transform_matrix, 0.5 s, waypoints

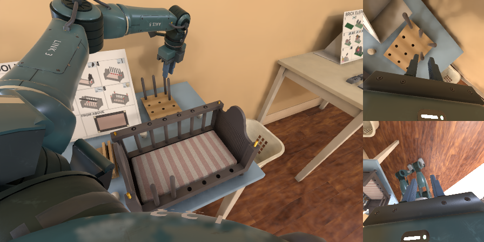R 409 -327 300, -24 6 -97, -25 -97 0, 35. L 573 463 164, 0 26 -96, 100 1 0, 26. Base. Head 36 45. Camera 95 48 512, 57 42 -71, 59 -81 0
right matrix: 0.937 -0.251 -0.242 0.409 -0.242 -0.968 0.065 -0.327 -0.251 -0.002 -0.968 0.300; gripper: 0.035
left matrix: -0.010 1.000 -0.005 0.573 0.965 0.011 0.263 0.463 0.263 -0.002 -0.965 0.164; gripper: 0.026
base: 0.000 0.000 0.000
head: 0.627 0.785

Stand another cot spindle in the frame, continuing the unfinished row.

right matrix: 0.938 -0.251 -0.241 0.409 -0.243 -0.968 0.065 -0.327 -0.249 -0.002 -0.968 0.300
left matrix: -0.019 1.000 -0.005 0.571 0.965 0.020 0.263 0.464 0.263 0.000 -0.965 0.116
